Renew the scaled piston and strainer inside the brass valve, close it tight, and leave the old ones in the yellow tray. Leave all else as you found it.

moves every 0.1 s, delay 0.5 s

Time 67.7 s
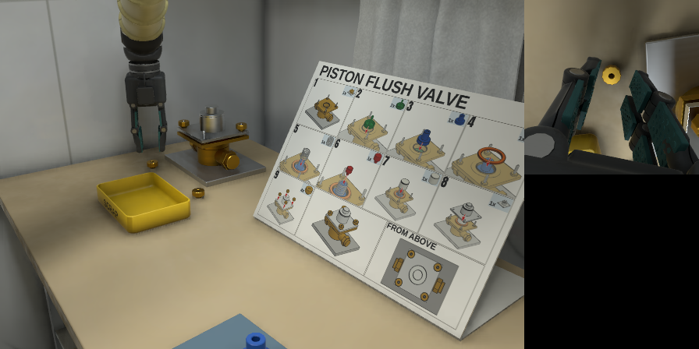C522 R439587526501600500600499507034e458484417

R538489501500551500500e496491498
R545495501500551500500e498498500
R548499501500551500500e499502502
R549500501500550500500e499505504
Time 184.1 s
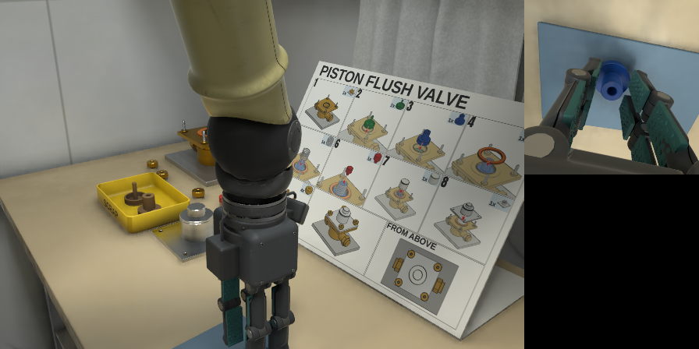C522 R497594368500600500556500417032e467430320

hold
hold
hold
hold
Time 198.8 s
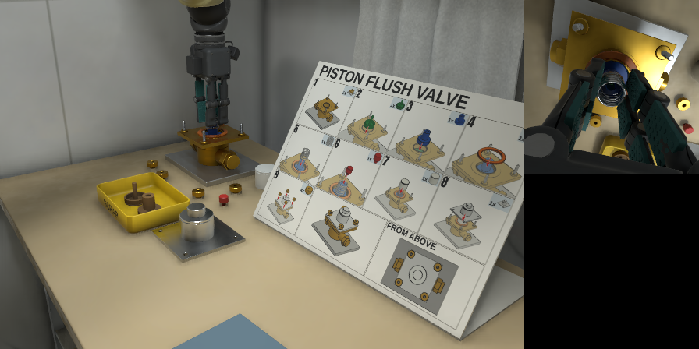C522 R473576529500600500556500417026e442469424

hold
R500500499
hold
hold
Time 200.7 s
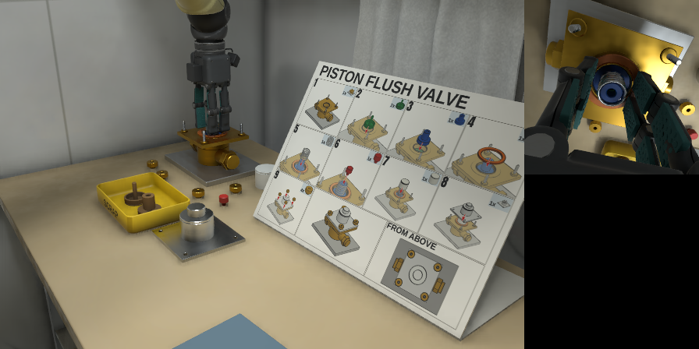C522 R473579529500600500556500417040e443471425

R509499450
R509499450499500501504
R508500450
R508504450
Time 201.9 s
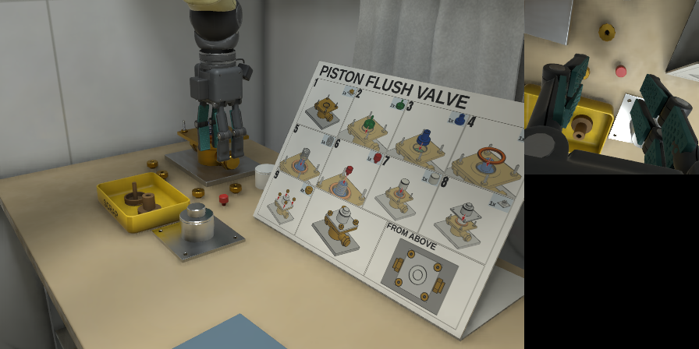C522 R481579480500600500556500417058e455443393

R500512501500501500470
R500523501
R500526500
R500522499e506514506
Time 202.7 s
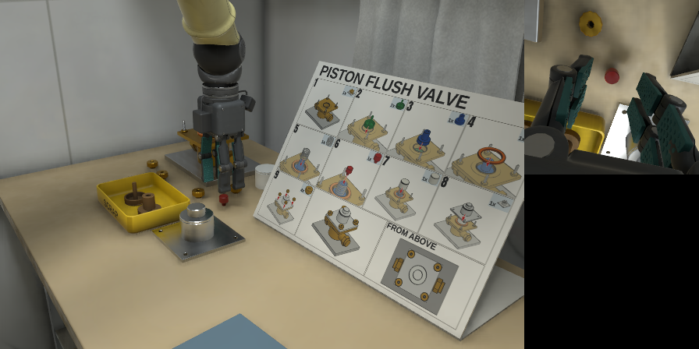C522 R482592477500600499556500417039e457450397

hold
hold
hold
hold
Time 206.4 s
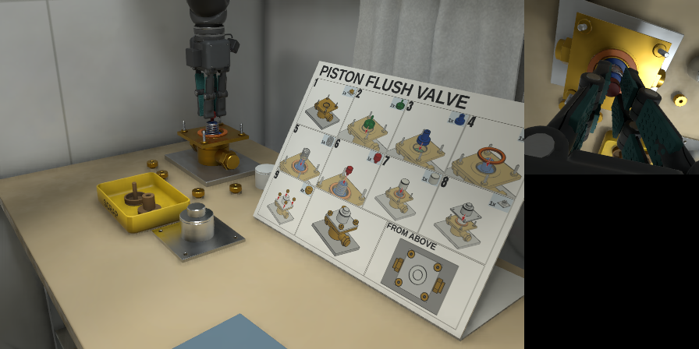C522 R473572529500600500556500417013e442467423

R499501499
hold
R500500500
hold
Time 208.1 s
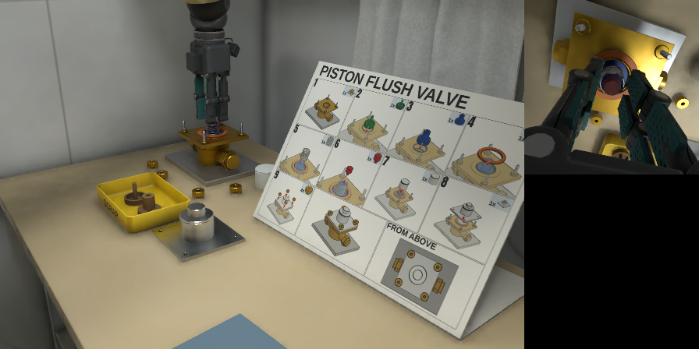C522 R473573529500600500556500417028e442468424

R534502466500500500508
R532511468
R528521473
R518527482
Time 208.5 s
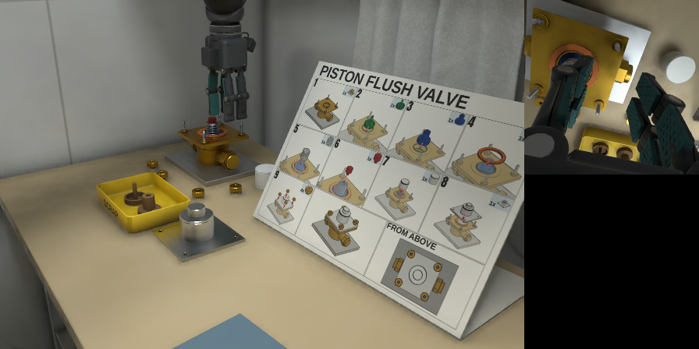C522 R484570518500600500556500417052e448463416

R508526492
R502515498
R500505500
hold
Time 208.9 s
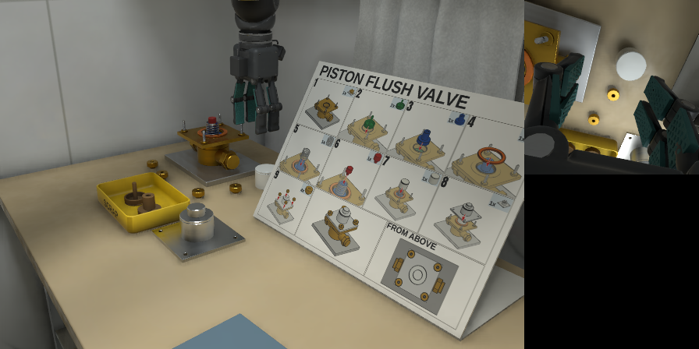C522 R499573504500600501556500417066e457460406

hold
R500511500500500500494
R500522499e505514503
R500525499e505516505
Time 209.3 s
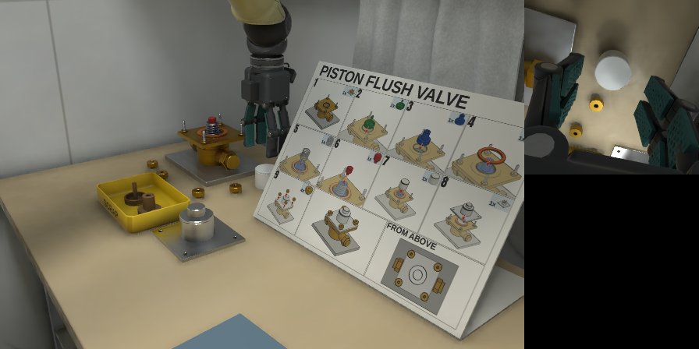C522 R502582500500600500556500417067e461465405

R500522500e503514505
R499519501e503513504
R499517500
R500510500
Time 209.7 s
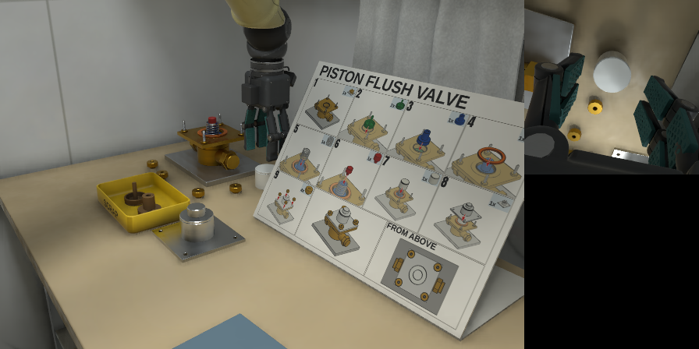C522 R502585500500600500556500417061e461466405

hold
hold
R500500500500500500475
R500500500
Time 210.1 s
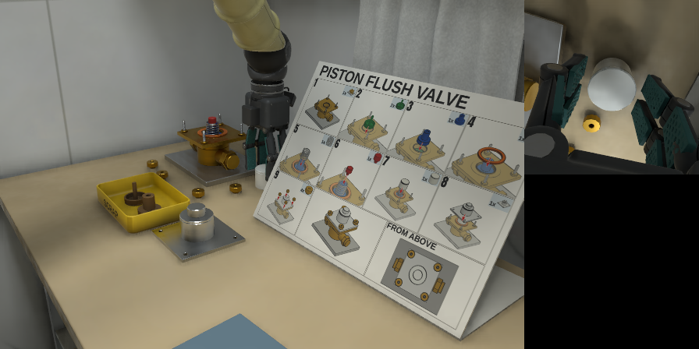C522 R502595500500600500556500417060e463473407

hold
hold
hold
R500500500
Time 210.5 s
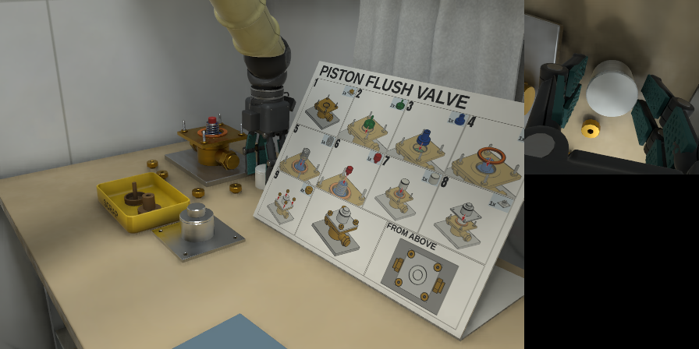C522 R503597500500600500556500417056e463474407

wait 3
R500494500
R500486500
R500471500
R499459500
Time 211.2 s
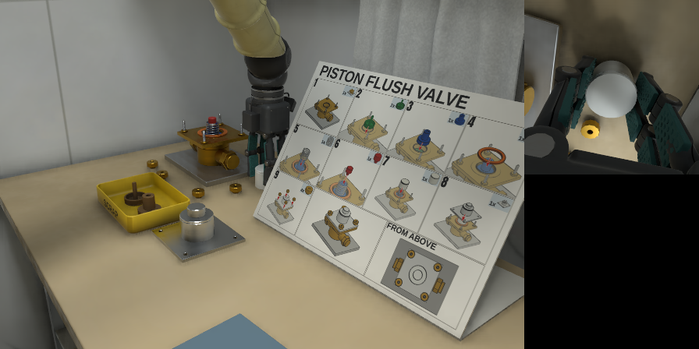C522 R503597500500600500556500417044e463474407

R497451501
R495450505e492475493
R486457514e489482501
R476467524e483489511
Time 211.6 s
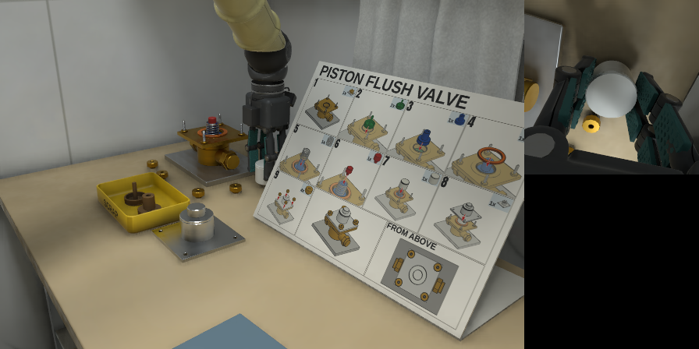C522 R503593500500600500556500417044e463473407

R467482532e480498520
R463493536e478504525
R462500537e477508527
R464501536e478511526
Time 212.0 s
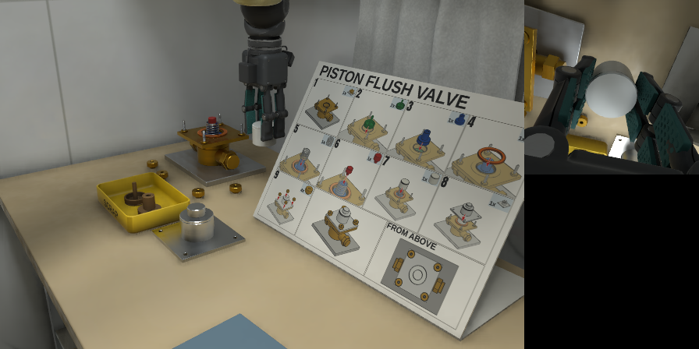C522 R501571502500600500556500417044e459461403

R468505531e481513523
R474510525e486514519
R485517514e494514513
R496519504
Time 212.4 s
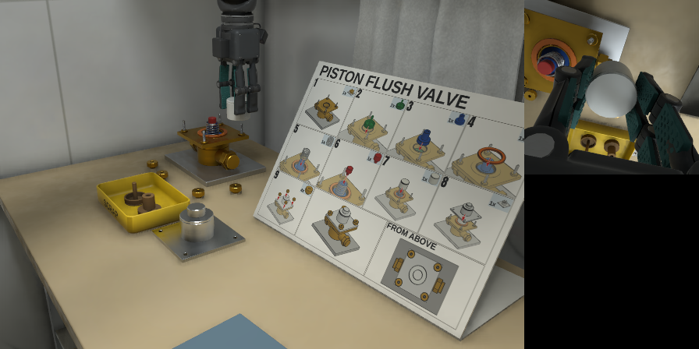C522 R486565516500600500556500417044e451459411

R500514499
hold
hold
hold
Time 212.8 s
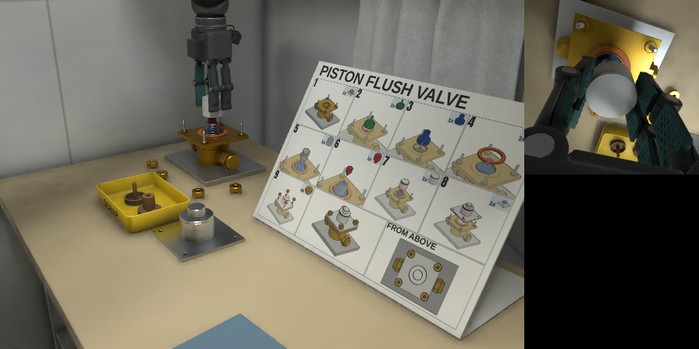C522 R473568529500600500556500417044e443465422

hold
R500501500
R499502500
R499504500
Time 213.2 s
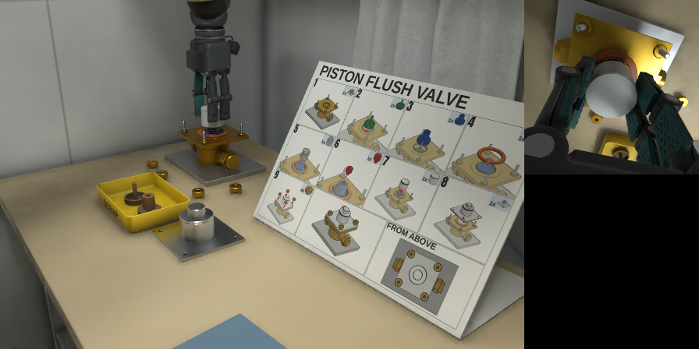C522 R473573529500600500556500417044e443468423

R500505500
R500505500
R500505500
R500506499
R500505500
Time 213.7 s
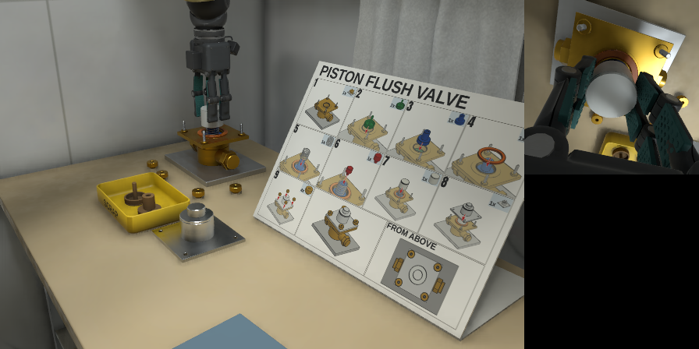C522 R473573529500600500556500417044e443468423

R500503500
hold
hold
R500500500500500500516
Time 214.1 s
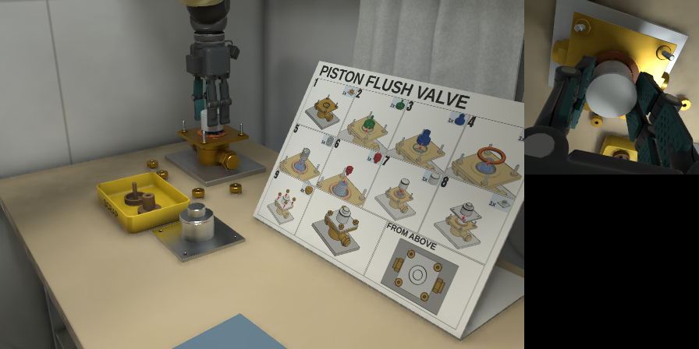C522 R473575529500600500556500417044e443469424

hold
hold
hold
hold
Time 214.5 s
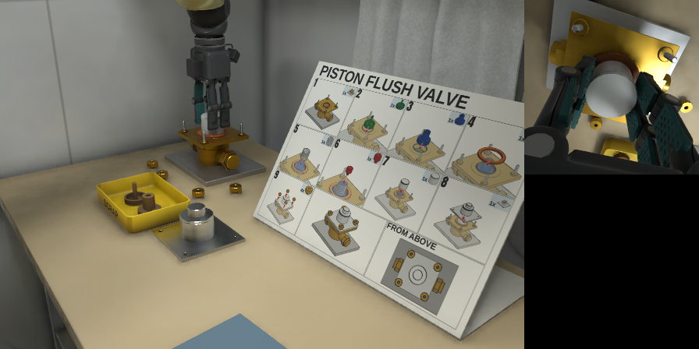C522 R473577529500600500556500417044e443470424

hold
R499485500
R499473497500500500503
R500476481
R500488463500500500504e510466473
R502495452e512463467
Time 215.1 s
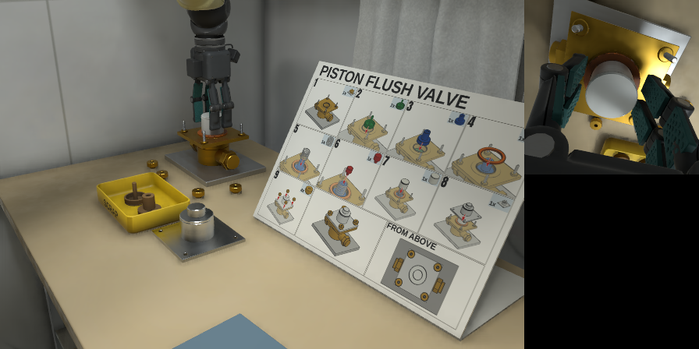C522 R473577529500600500556500417060e443470424

R501497448e510464466
R499498447e510468466
R499499446499500500504e509471466
R501500446
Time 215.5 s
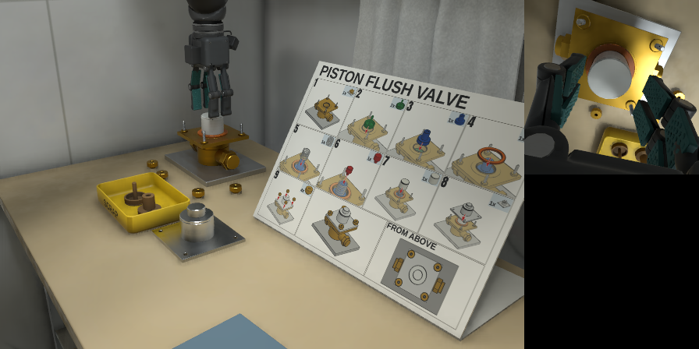C522 R473569526500600500556500417063e443463421

R501500447
R500499447499500501503
R500499447499500501505
R501500447e505480466
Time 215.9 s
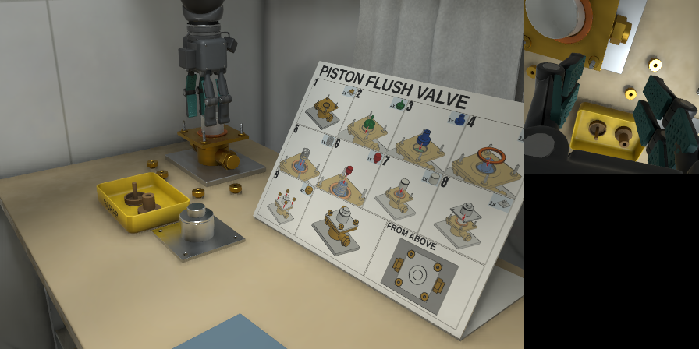C522 R473568504500600501556500417064e447447405

R501501446499500500500e505482466
R500505448e504485469
R500511452499500500503
R500519466
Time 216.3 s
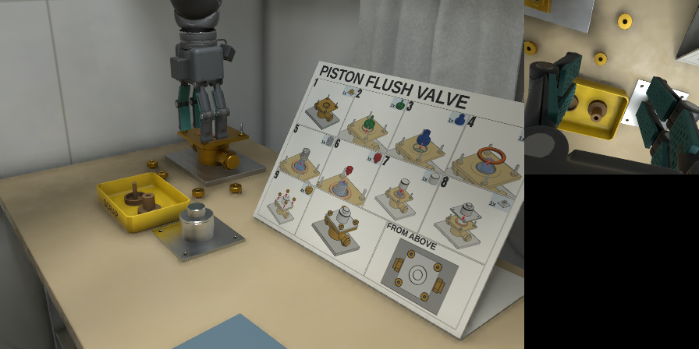C522 R473568480501600501556500417071e449434390

R500523481
R500516492
hold
R499500500
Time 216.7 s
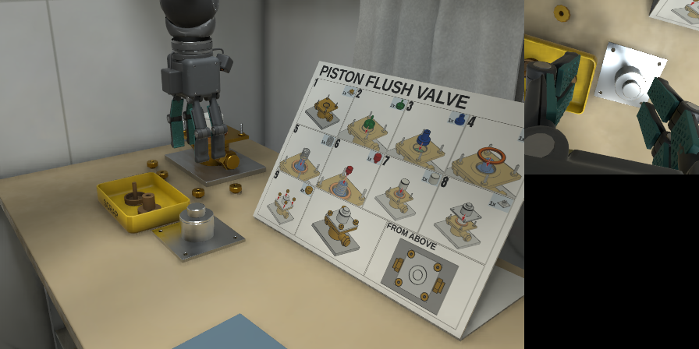C522 R473569457501600501556500417073e451426375

hold
R500500501
hold
R500506500500500500492
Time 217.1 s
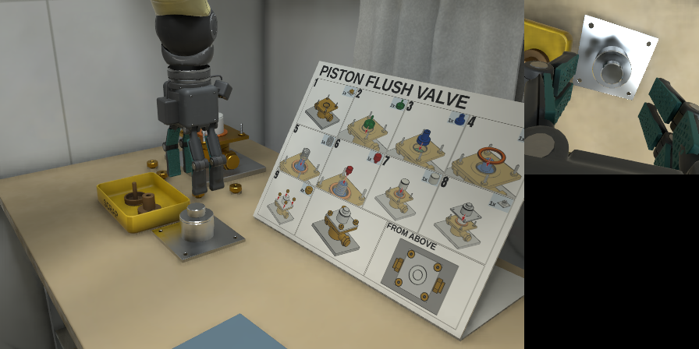C522 R473578446500600500556500417076e452427374

R500518500
R500525501
R500523501
R500520500e507512509
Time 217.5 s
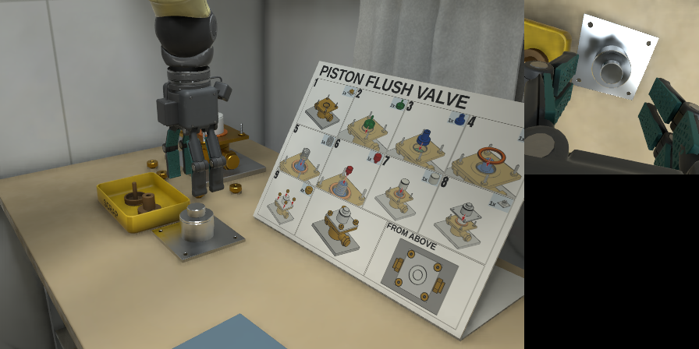C522 R473578446500600500556500417076e452427374

R500519499
R500519500
R500517501
R499512500
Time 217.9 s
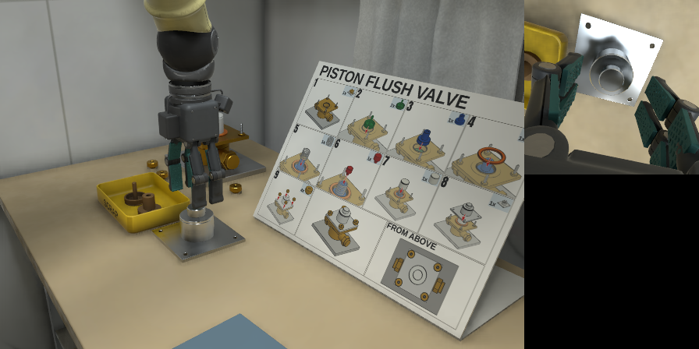C522 R473584447500600500556500417068e453430378

R499505500
hold
hold
R500500500500500500476
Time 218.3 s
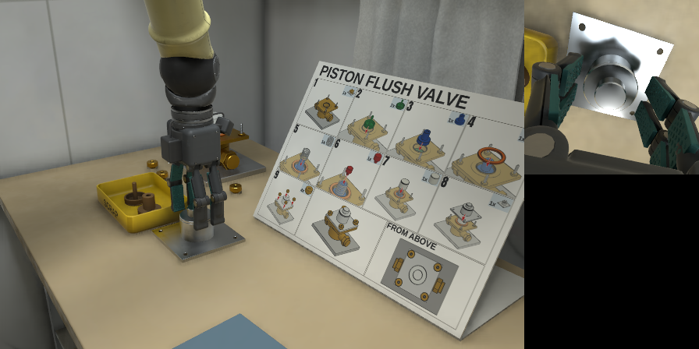C522 R473593446500600500556500417068e456436383

hold
hold
hold
hold
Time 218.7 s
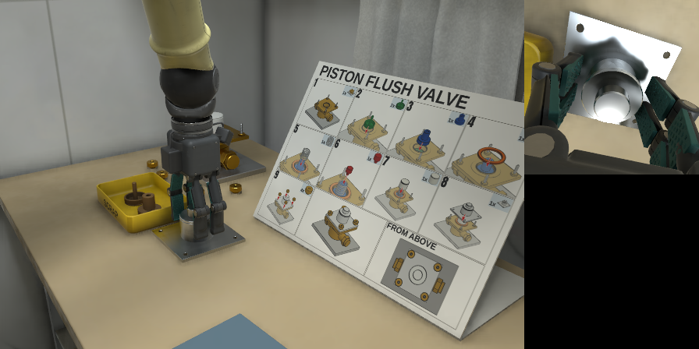C522 R473596447500600500556500417068e456438385

hold
R500494500
R500486500
R500471500
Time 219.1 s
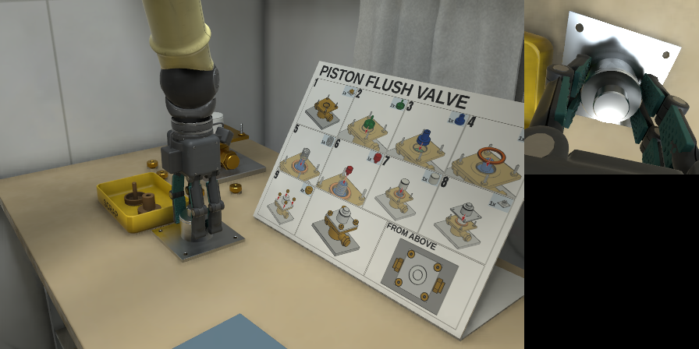C522 R473596447500600500556500417054e456438385

R500456500
R499449501e492475472
R499449504e492477473
R500454515e491484483
R500460527
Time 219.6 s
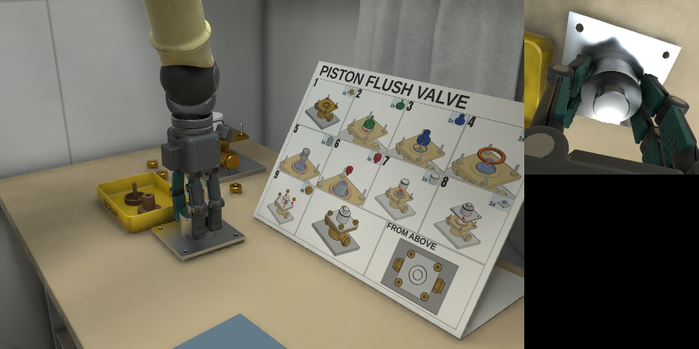C522 R473594447500600500556500417053e456436383

R499474539
R499487547
R500496551
R499498552e500520532
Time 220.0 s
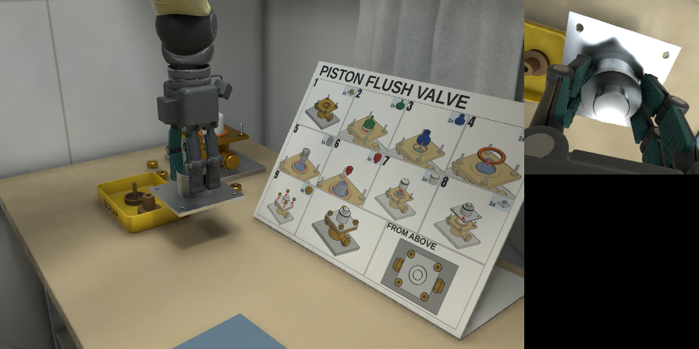C522 R473574447500600500556500417053e452425373

R499498551
R499498551
R499499550
R499499551
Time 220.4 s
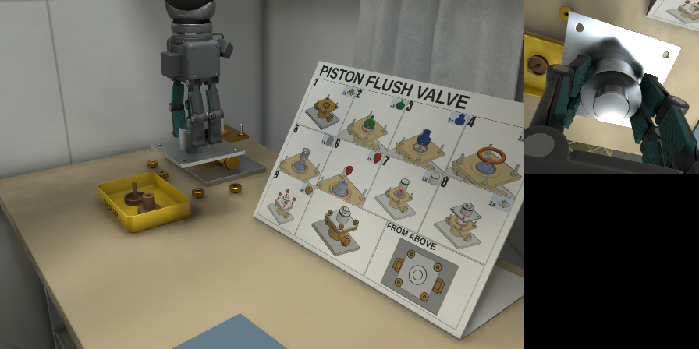C522 R473562463500600499556499417053e449425377

R499498551
R499498550e495529532
R499499550e495532532
R500499549
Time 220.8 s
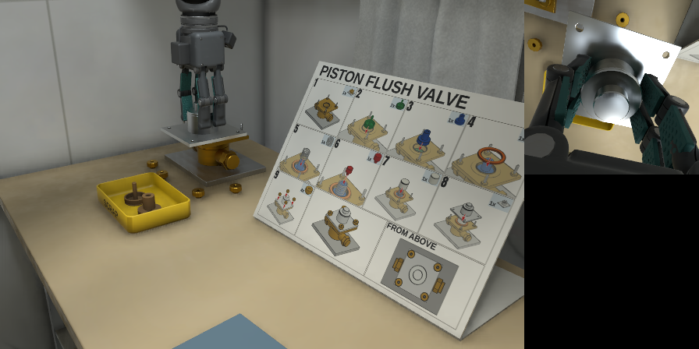C522 R473562486500600499556499417053e448435392

R500501544
R499503536
R500503520
R501502505
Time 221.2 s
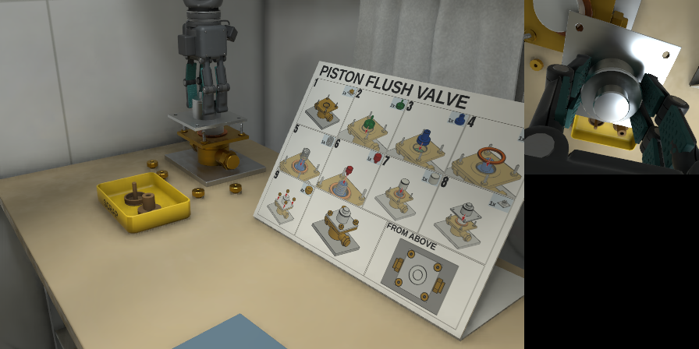C522 R473562508500600499556499417053e445447407

hold
hold
R499498500
hold
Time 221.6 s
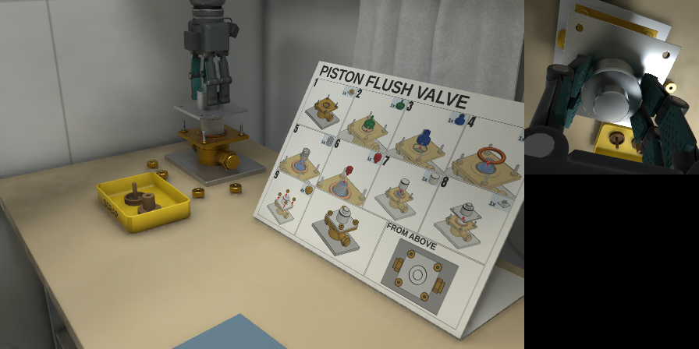C522 R473563528500600499556499417053e442462421

hold
R500499499
R500501500
R500503500
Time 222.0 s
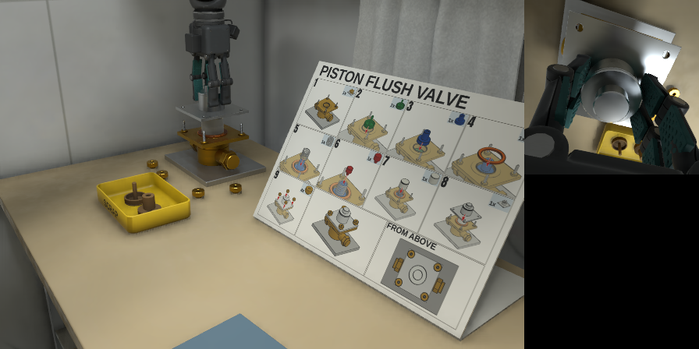C522 R473564529500600500556500417053e441463422

R500503500
R500502500
R500502500
R499503499
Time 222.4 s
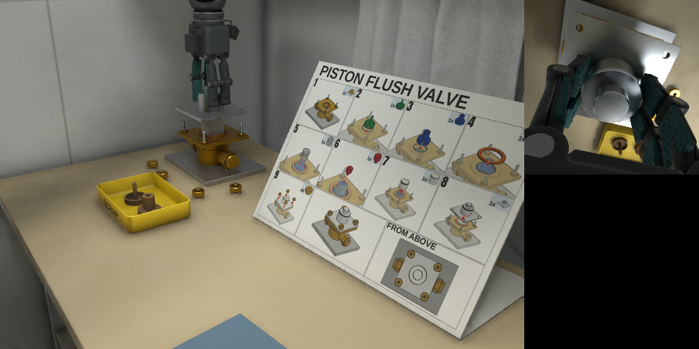C522 R473565529500600500556500417053e441464422

R499504499
R500503500
R500503500
R500503500
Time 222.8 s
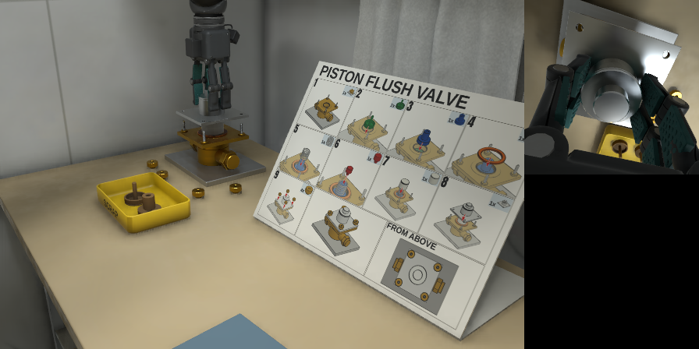C522 R473567529500600500556500417053e441465423

R499503499
R500503499
R500504500
R500503500
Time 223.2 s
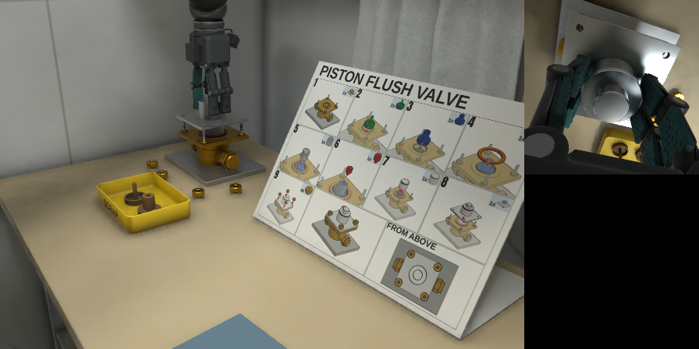C522 R473569529500600500556500417053e442466423

R499502499
R500502499
R500503500
R500503500
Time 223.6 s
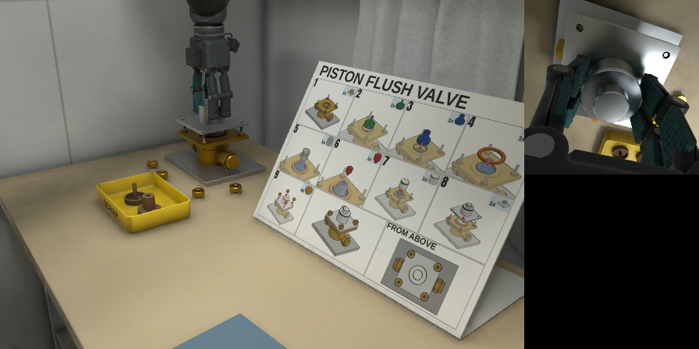C522 R473572529500600500556500417053e442467424

R499503500
hold
hold
hold
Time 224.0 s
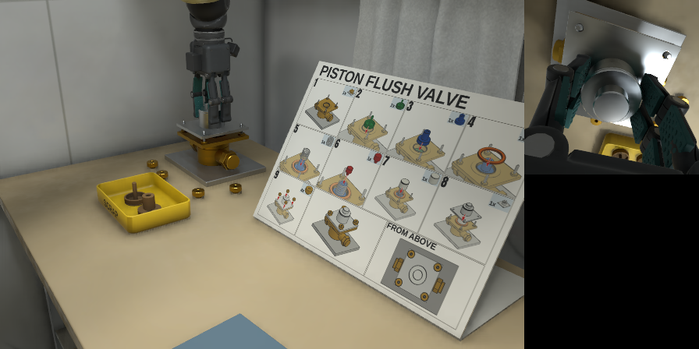C522 R473574529500600500556500417053e442468424

R500500500500501500514
hold
R500500499500500500500
hold
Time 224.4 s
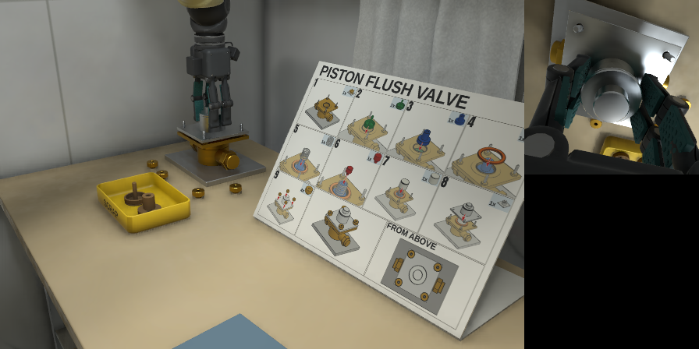C522 R473576529500600500556500417053e442469424

R499500500
hold
hold
hold
R500489500
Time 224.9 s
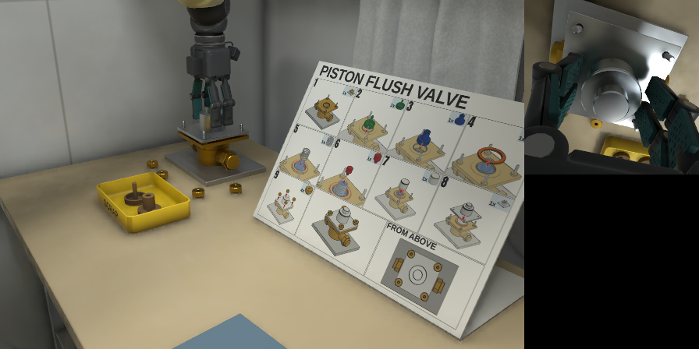C522 R473576529500600500556500417068e442469425

R500478500e501490494
R500473500
R500475496500498500497
R498482481500488500497
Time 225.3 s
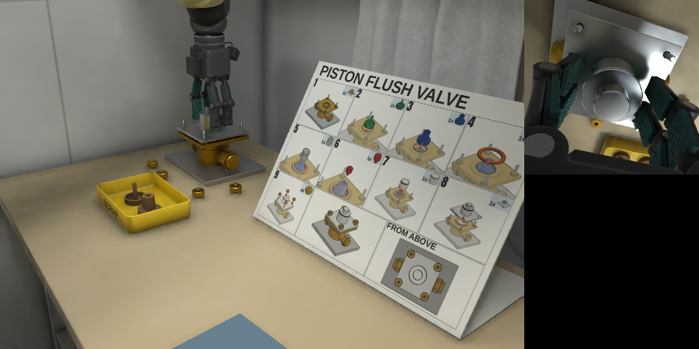C522 R473576529500600500556500417068e442469425

R497490464500477500497
R497494452500472501500
R496498448500471501497e524472458
R495500448500470500500e524476456
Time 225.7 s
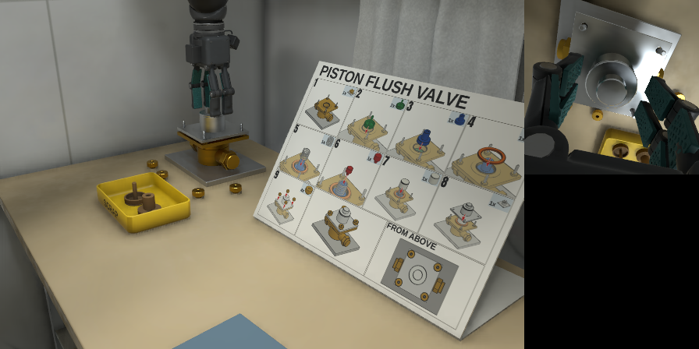C522 R473568529500600500556500417068e442466423

R495503449499469500500e523482458
R496514452499466501500
R496528460499462501500
R498542475499464501500
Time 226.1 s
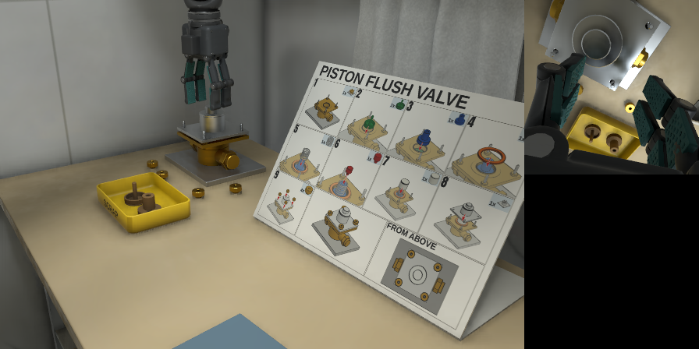C522 R472563515500600500577500437064e447453411

R499547489500468500497e523531499
R499541497500475500500
R500529499500483500500
R499514500500492500500
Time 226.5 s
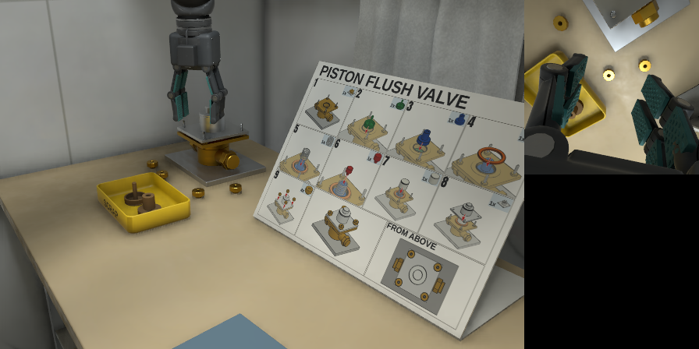C522 R470566493501600500598499481061e457445392

R499504500
hold
hold
hold
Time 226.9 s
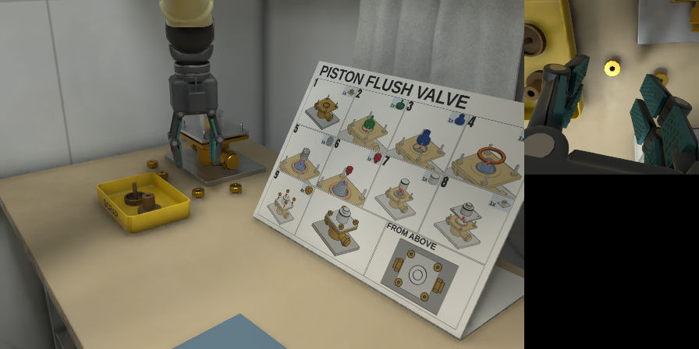C522 R469585486500600500596500529058e467456390

hold
R500511501500500500477
R500523501
R500528500
R500524500e503514507
